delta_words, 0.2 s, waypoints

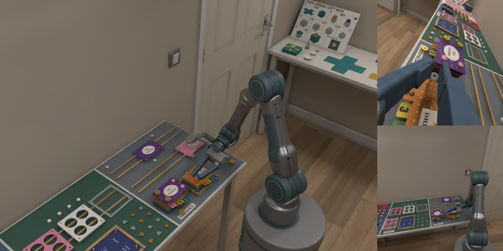R 78 1250 1278, -62 43 -66, -77 -16 62, 13. Base. Camera 2148, 2 61 79, 100 -4 0

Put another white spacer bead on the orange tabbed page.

R down 3 away 1 tipaway 0 close 3 B500500500
